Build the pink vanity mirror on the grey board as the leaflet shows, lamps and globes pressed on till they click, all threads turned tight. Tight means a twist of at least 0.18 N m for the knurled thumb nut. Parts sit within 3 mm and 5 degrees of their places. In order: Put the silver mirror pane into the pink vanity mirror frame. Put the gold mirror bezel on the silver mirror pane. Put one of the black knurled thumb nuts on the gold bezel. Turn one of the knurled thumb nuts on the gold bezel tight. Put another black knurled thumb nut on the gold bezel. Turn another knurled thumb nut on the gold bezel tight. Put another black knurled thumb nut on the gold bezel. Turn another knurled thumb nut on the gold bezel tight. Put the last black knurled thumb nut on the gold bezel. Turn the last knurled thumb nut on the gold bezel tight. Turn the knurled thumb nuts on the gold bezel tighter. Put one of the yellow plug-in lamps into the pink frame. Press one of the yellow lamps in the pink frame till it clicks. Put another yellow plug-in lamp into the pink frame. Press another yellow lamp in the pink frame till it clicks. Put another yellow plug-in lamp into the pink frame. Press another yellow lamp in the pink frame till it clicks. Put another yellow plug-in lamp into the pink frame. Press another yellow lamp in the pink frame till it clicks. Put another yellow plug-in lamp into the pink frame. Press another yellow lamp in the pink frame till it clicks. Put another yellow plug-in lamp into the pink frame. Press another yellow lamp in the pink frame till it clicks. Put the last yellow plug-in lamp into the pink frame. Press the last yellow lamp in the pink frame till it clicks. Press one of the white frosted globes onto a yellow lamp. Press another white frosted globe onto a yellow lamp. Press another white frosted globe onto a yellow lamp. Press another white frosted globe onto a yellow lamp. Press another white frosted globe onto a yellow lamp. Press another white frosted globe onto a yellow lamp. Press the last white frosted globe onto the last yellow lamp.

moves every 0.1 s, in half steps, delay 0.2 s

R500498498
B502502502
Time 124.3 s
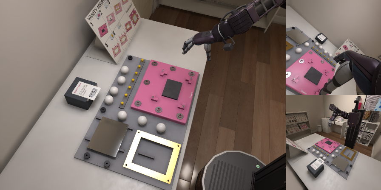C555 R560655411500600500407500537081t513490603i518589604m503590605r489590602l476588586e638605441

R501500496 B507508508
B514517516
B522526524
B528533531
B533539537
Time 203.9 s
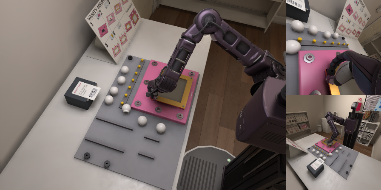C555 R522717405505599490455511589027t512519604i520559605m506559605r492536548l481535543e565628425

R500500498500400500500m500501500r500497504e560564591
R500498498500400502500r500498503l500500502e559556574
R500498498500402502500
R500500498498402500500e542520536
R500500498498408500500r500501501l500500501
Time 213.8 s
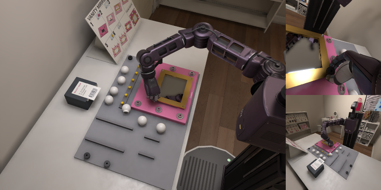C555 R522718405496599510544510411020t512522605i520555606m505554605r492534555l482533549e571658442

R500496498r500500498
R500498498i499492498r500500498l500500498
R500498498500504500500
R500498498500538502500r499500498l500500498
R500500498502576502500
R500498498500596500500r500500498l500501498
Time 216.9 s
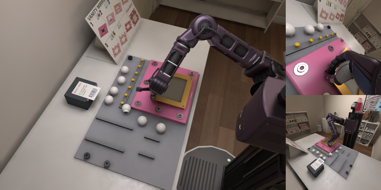C555 R522718405498599490512510599019t511523604i520554606m505554605r492536547l482535543e561631421

R501498496t503508499i499495499m500496499
R501496496t501501500i500499500m500499500
R501498496t500498500i500502500m500502500
R501500496498494500500t500496500i500504500m500504500
R501500496498460500500
R501500496500420500500m500503500e518480522
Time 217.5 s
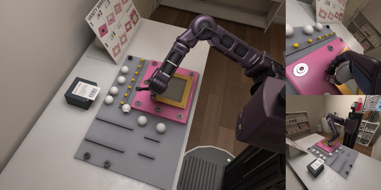C555 R522718405498599490512510599022t511521605i520556606m505555606r492536547l482535543e561631420

R500498498500402500500
R501498496500396498500t501500500i500502500r500500501l500499502e535504561
R503500496500398500500r500499503e546540590
R501500496500398500500i500501499r500497504l501498505e558564604
R500498500500398502500r500499505l500500503e564564593
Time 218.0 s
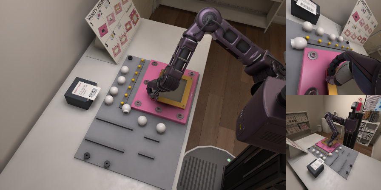C555 R522718404507599491441511580029t512518605i520560606m505560605r492536547l482535544e566629428

R500498500500398502500l500500503e563552575
R500500498498396500500r500500502l500500501
R501500496498400500500r500500502l500500501e544522539
R499498496498408500500l500500501
R500500498500418500500r500500502
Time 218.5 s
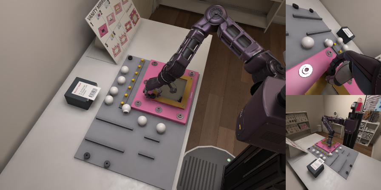C555 R522718405511599500401511499029t512519605i520560605m505560605r492534553l482534548e581641449

R498498498500422502500l501499502e509508508
R498498498498422502500
R500500498498420500500
R502500498500410500500
R503500496500402500500
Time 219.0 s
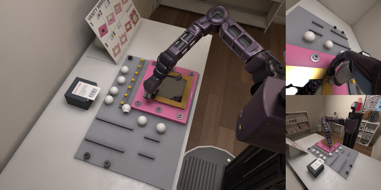C555 R522718405508599507423511437029t512519605i520560605m505560605r492534555l482533550e585644453

R501498496500398500500
R501498496500398500500e454526465
R503500496500396500500e447510456
R503500496500398500500
R502498498500430500500
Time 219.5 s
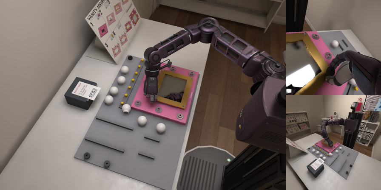C555 R522718405501599510500510401029t512519605i520560605m505560605r492534555l482533550e578656449

R500500498502470500500
Re492466490
Rt500504500i500497500m500496500e495466495
Rt500506500i500496500m500495500e497466495
Ri500496500m500495500e497466495
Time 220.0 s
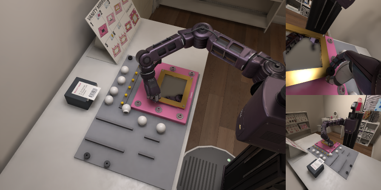C555 R522718404496599509548510413029t512519605i520560605m505560605r492534555l482533550e570657442

R502498498t501500500i500496500m500494500
Rt500499500i500495500m500494500
Rm500500499
Rt501507499i499499500m500498499
Rt501513497i499499499m500496498r500500498l500500498
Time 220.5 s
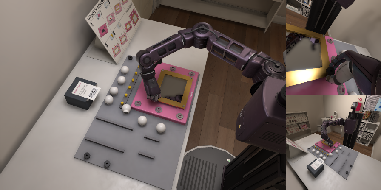C555 R522718404495599509548510413022t512520605i521555606m505553606r492534555l482533550e570657442

Rt501512497i499498499
R500498498t501510498i499496499r500500497
Rt501509498l501500498e495460493
Rm499494498r500500498e495458493
R502498498500502502500r500500498l501500498
R500500498500534502500
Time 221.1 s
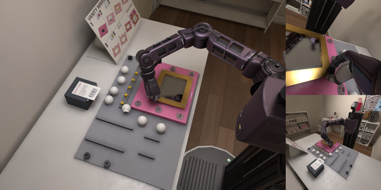C555 R522718405496599509548510413020t512522605i520556606m506554606r492534552l483533548e570657442

R500500498500574500500m500495498r500500498l500500498
R500498498500600500500
R500500498500604500500t501510498m500495498r500500498l500500498
R500500498500604500500t501511497i500495498m500494497
R500498498500602500500t501513496m500493497r499501498l500501499e515380495
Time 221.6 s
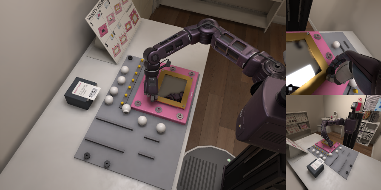C555 R522718405501599511495511401020t512522605i520555606m505554606r492533550l483533545e577657448

R500498498500586502500l500501499
R500498502502574500500t505515497i499498500m500496499
R502498500500558500500r500501499l500501499
R502498500500548500500e488442465
R502498498500548500500i499496499m500494498r500501499e492464476
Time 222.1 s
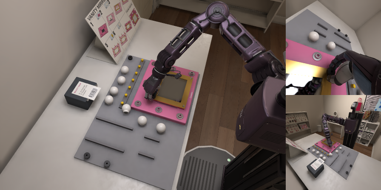C555 R522718405508599507428511432019t510522604i520554605m505553605r491534548l482534543e581636448

R503500496500550498500e502498500
R503500496500550500500e512530525
R500500498502550500500e514548533
R500500498502562500500e510564532
R500500498502582500500e498562520
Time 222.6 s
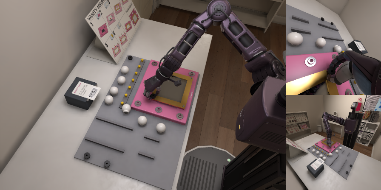C555 R522718405510599502405511469019t511523605i520555605m505555606r492535547l482535543e581631445

R502500498502600500500
R502500498502604500500e460514472
R501500496502604500500e448490452
R503500496500606498500e440466430
R503500496502604498500e441448414
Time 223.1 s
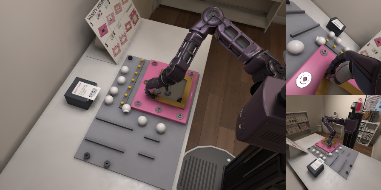C555 R522718405509599494412511546019t512523605i520555605m505554606r492535547l482535543e577642447

R503500496502604498500t503511497i499494498m500492497r500501500e447446405
R503498496502606498500e454458408
R503498496502606498500e465482428
R501498496502586498500
R501498496500546500500
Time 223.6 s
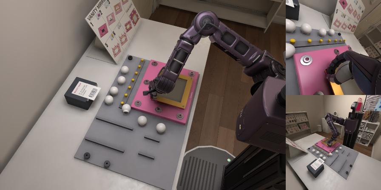C555 R522718405501599489487511599019t512523605i520556605m505555606r492536547l482535543e564631426

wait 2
Rt502509498i500495499m500494498
Rt501504499i500498499m500498499
Rt500499500i500501500m500501500
R499498496500492498500t500497500i499503500m500503500
R498500498500456500500t500495500i499505500m500505500
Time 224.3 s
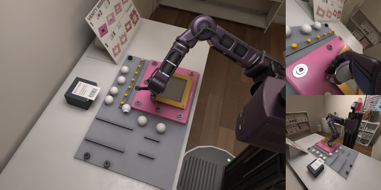C555 R523718405498599489517511598020t512523605i520555605m505555606r492536547l482535543e561632421

R498500498500418500500e519476518
R500498498500398500500i500501500
R502498498500392500500e536498558
R502500498500394500500m500501500r500499502l500499502e548536592
R500500498500394500500r500498505l500498505e559568609
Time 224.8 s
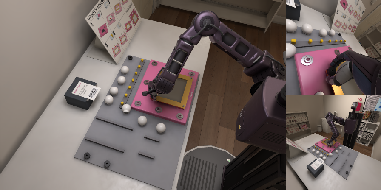C555 R522718405504599490467511594030t512518605i519561605m505560606r492536547l482535543e564628424

R500500500500394502500t501500500i500501500r500500504l500499503e565568598
R500500500500396502500r500499502e565550577
R500500498500394500500r500500502l500500501
R501500496498396500500
R500498498498408500500
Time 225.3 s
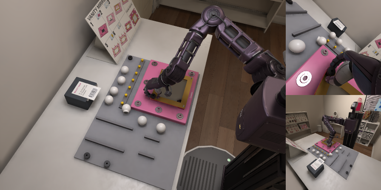C555 R522718405511599497404511526031t512518605i519560605m505561606r492535551l482533546e578640447

R500500498498420500500r500500502l501500501
R500498498498426502500l501500501e509506508
R500498498497426504500r500500502l500500501
R500500500497426506500l500500501
R502500500495422505500r500500501l500500502
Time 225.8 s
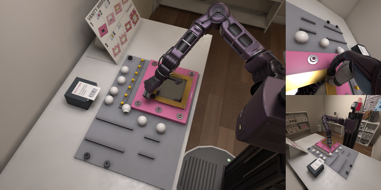C555 R522718405510599505416511447031t513518605i519561605m505561606r492534554l482533548e584640451

R502500500493410503500
R502500498491396502500
R501500496489392502500e453544467
R500500498489404502500
R500500498494444501500
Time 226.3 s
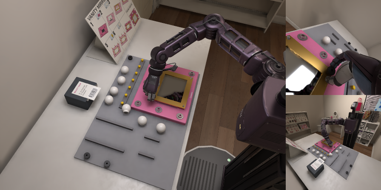C555 R522718405502600504476505403031t513518605i519561605m505561606r492534555l482533550e582655452

hold
R502498498
R502498498502500500500
Rt500503499m500498499
Rt501510498i500496499m500495498r500500499l500500499
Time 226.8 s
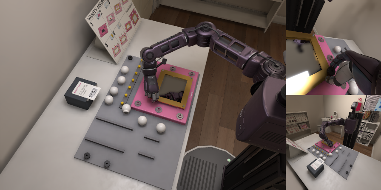C555 R522718405500600499521499402031t513518605i519561605m505561606r492534555l482533550e575659447

Rt500505500i500496500m500494500r500500501l501500500
hold
Rt500497501i500497501m500496501
Ri500496500m500501500
Ri500495500
